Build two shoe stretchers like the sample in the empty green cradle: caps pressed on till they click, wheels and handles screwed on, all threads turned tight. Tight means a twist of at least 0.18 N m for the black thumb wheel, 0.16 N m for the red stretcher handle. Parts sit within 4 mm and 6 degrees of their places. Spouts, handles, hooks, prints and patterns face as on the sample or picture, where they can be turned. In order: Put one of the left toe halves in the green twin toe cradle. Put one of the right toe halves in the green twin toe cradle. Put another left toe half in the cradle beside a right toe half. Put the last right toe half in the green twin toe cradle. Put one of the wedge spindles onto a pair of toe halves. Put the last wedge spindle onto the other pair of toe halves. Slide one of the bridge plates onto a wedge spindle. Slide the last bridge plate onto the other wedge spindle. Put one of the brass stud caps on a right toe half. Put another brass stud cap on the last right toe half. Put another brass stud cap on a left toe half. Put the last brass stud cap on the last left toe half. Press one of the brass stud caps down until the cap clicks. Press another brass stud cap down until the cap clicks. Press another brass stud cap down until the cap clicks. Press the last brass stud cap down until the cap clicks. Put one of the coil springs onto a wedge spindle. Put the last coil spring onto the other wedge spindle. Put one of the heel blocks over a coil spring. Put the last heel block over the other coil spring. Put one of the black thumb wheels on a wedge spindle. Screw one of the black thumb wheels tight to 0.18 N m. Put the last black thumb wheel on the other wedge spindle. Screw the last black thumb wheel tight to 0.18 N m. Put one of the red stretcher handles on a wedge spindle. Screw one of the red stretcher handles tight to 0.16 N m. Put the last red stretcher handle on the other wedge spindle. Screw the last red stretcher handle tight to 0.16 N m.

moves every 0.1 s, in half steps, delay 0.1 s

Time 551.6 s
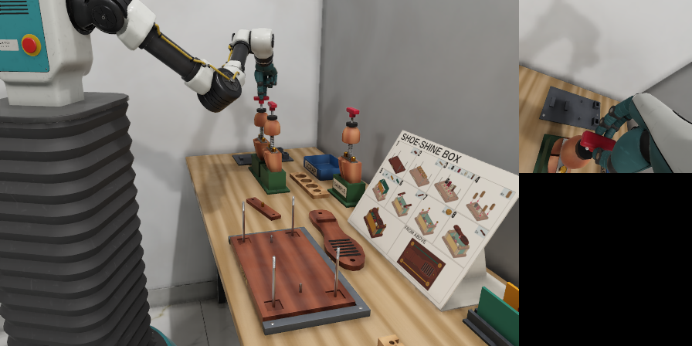C519 R503560639500600500530500595015t514532624i524560625m507563626r490540560l479540555e469544548

R494496501500604500500i498488495r500501497l500500498
R497496500500604500500
R497496500498606499500
R496496499498574499500r499501499l500501499
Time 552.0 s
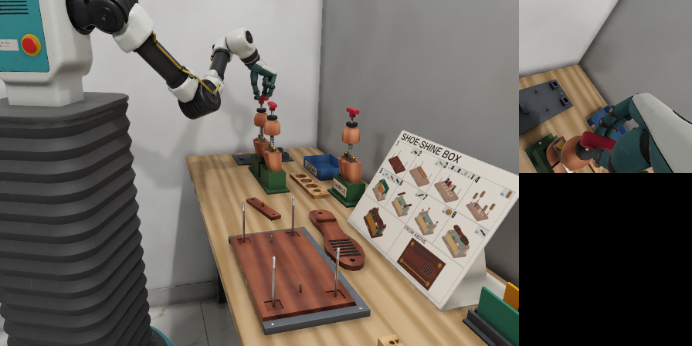C519 R503560639500600501583499556015t514532624i524559625m507563626r491541558l479540553e457549557

R494496501497534500500
R497496498
Rr500501499l500501499
hold
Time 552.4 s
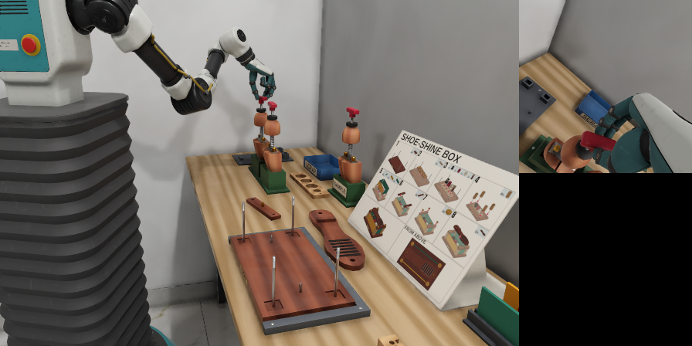C519 R503560639500600500594500534015t514532624i524559625m507563626r490542557l478541552e450548565

hold
R498496499500528500500
R500496500500554500500
R499496502501558498500
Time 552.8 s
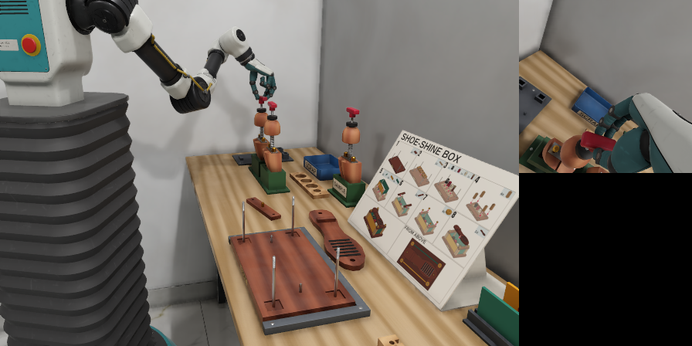C519 R503560639500600500598500522015t514532624i524559625m507564626r490542556l478542551e449548567

R497496500501548498500
R498496496500528500500t507528489i497490497r500501499
R498496496
Rt510528489m498482492
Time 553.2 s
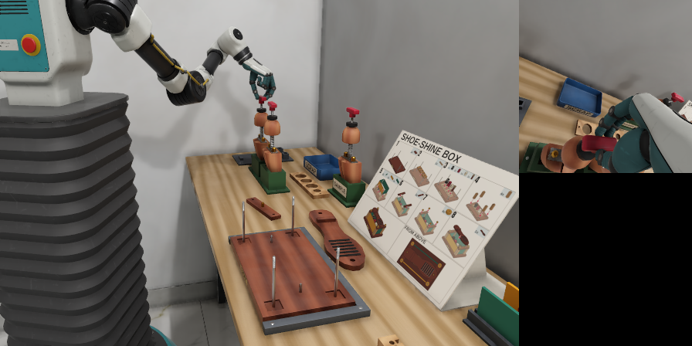C519 R503560639500600500600500493015t510532624i523558625m507565626r490543556l478542551e445544574

hold
R498496499500504500500
R498496499500522500500
R497496498500538500500
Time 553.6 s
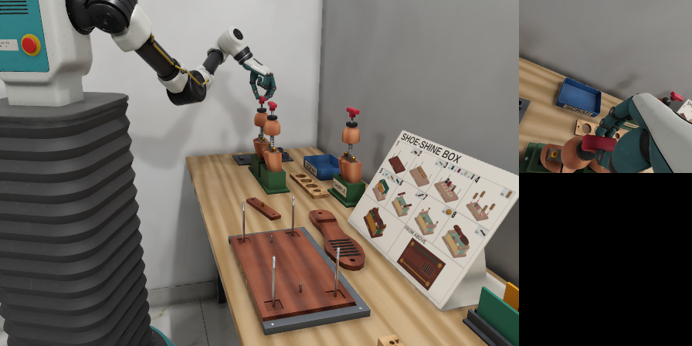C519 R503560639500600500599500487015t511532624i523558625m506565626r490543555l478542551e445543576

R497496498498530499500t511529488i499490496
hold
R497496498500504500500
hold
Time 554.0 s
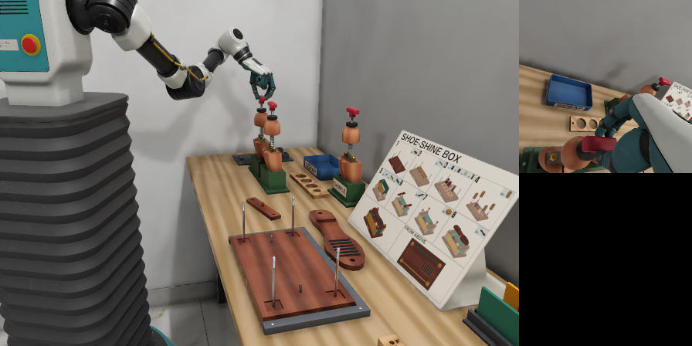C519 R503560639501600500597499475015t510531624i524557625m506565626r490543555l478542551e444540578

Rt510523492i498494497m499486494
Rt503508498i499498499m500495498
Rt500499500i500501500m500501500
Rt500497500i501503500m500503500
Rt501495500i501505500m499505500
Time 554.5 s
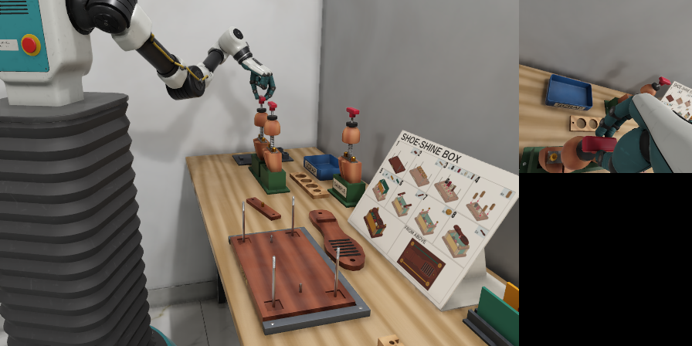C519 R503560639501600500597499475018t509529624i523559625m507566626r490543555l478542551e444540578

Rt504489500i500514501m499511499r500498504l501498502
Rt504491500i500512501m500508499r500499503l501498505
Rt504495500m500502499r500498507l500499504
Rm500498500r500499504l500499503
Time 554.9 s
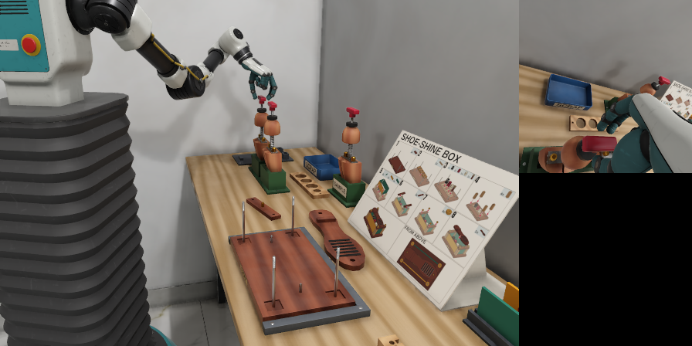C519 R503560639501600500597499474039t513520624i524572625m506576625r490541559l479540554e444540578

Rt501501500l500500502
Rt501501500r500500502
Rl500500502
Rr500500502
Rr500500502l500500502
Rr500500502
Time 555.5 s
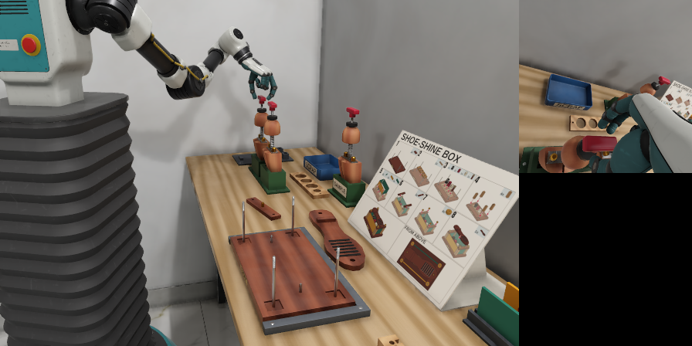C519 R503560639500600500597499474038t515520624i524573625m506574625r490540565l478539559e444540578

R498494499t500498500i500503500m500502500l501500501
R498488499
R497480498t500498500
R497468498
R498458499
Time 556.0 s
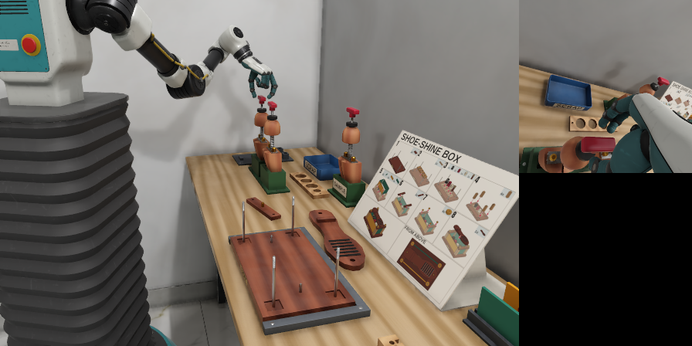C519 R503557639500600500597499474042t515518624i524576625m506576625r490540566l479539559e444539579

R498462499
R497472498
hold
hold
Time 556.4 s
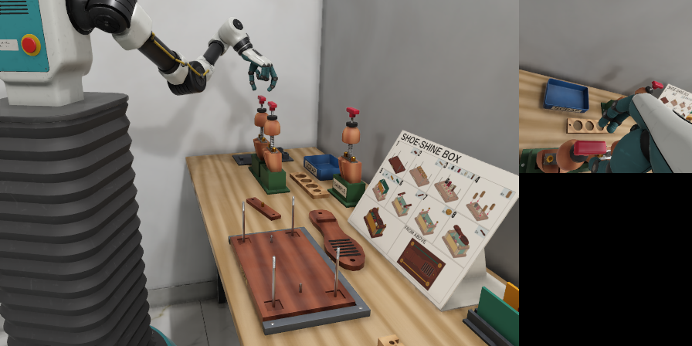C519 R503551639500600500597499474042t515518624i524576625m506576625r490540566l479539559e445537581

hold
R493496492500496497500t500491500i500509500m500509500
R485498483498490493500
R475502467494480488500
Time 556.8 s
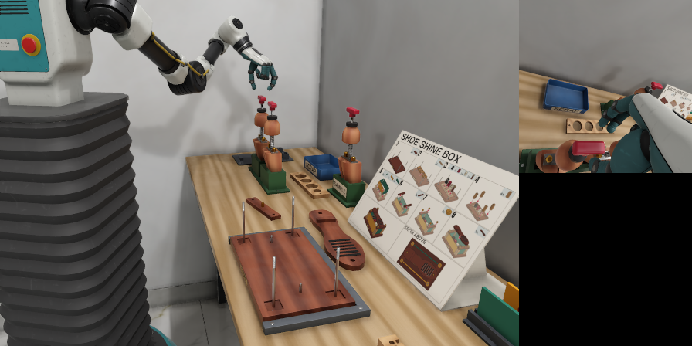C519 R503551638502600499597498476051t515514624i524580626m506580626r490540566l479539559e444539579

R468506454492470481500
R460512438490458474500
R456520424489452468500
R455532415489448466500
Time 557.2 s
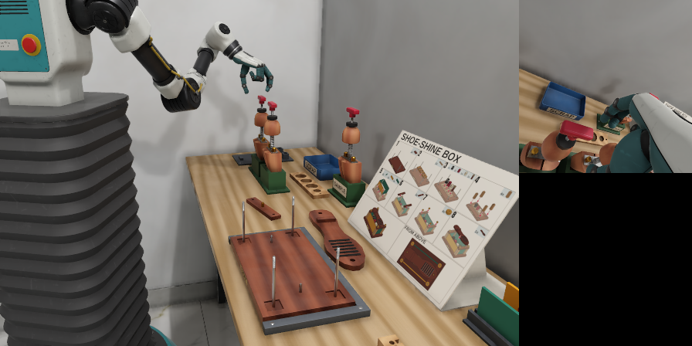C519 R497553627518598496598482502060t515509624i524584625m506584625r490540566l479539559e439556562

R456540414489446466500
R461546418491448467500
R463552422493450467500
R463554424492448468500
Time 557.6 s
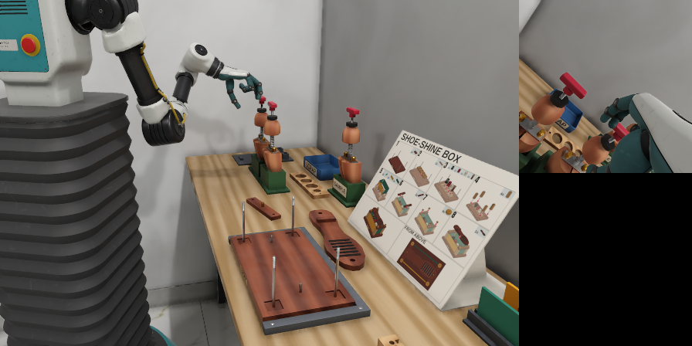C519 R490561612541591500585462536060t515509624i524584625m506584625r490540566l479539559e433568537

R463554424492448468500
R463556424489448468500
R459556426489448468500
R458552428489448468500
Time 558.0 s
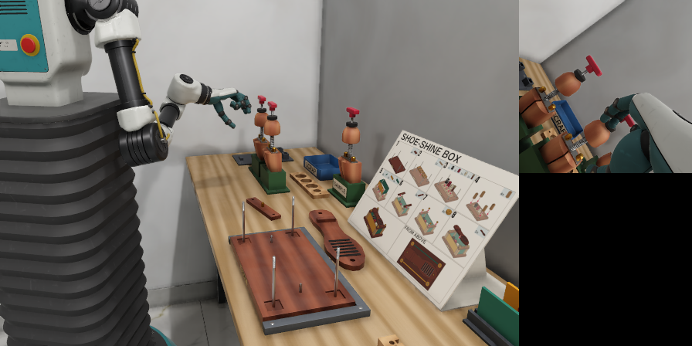C519 R482574594561578516549447569060t515509624i524584625m506584625r490540566l479539559e432562487

R458550428487448469500
R462546436486454473500
R467538448488462477500
R478524464493472484500
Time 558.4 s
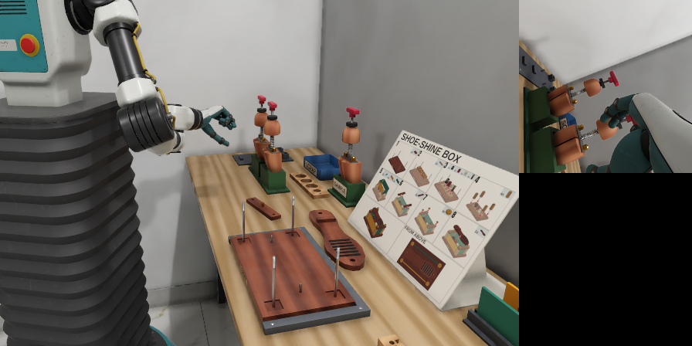C519 R474583579568566532510448585060t515509624i524584625m506584625r490540566l479539559e447542466

R485514478496482489500
R492506491498492496500
R497502498498498499500
hold
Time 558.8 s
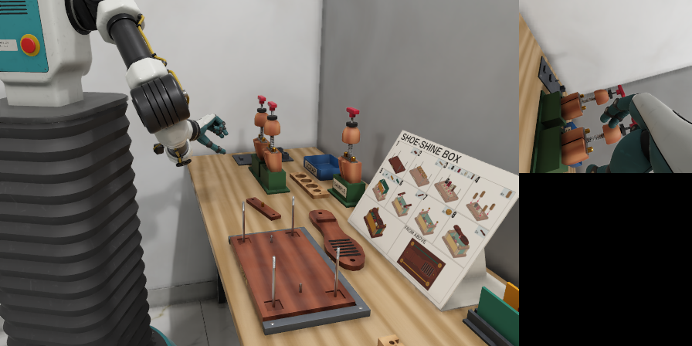C519 R471586575568562539496450587060t515509624i524584625m506584625r490540566l479539559e452536464

hold
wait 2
R499498507
R501498508
hold
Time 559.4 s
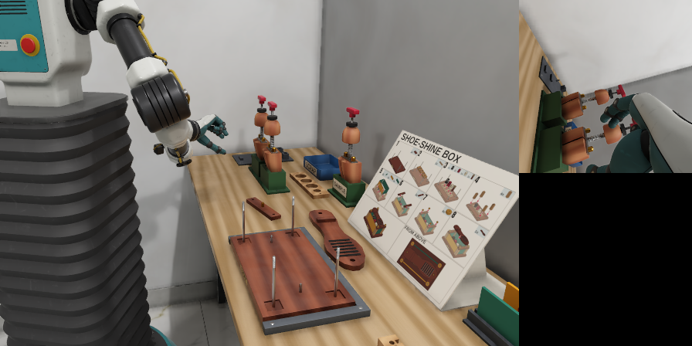C519 R472586575568562539496450587060t515509624i524584625m506584625r490540566l479539559e452536464

hold
R498498503
hold
hold
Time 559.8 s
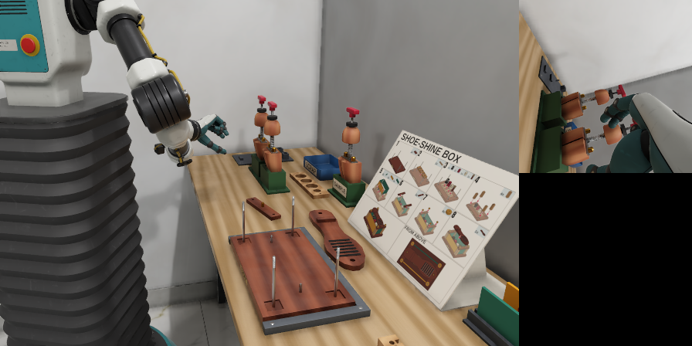C519 R472587576568562538496450587060t515509624i524584625m506584625r490540566l479539559e451537464

hold
hold
hold
hold
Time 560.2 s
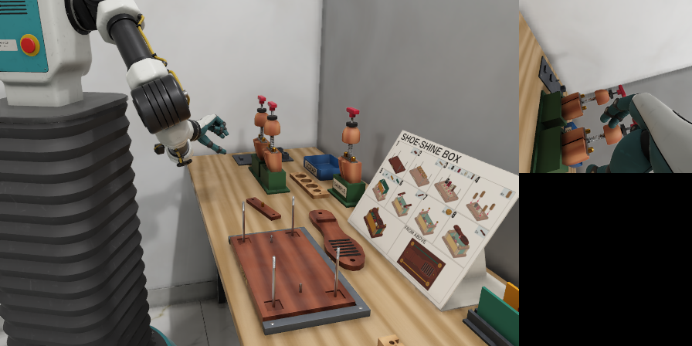C519 R472587576568562538496450587060t515509624i524584625m506584625r490540566l479539559e451537464

done
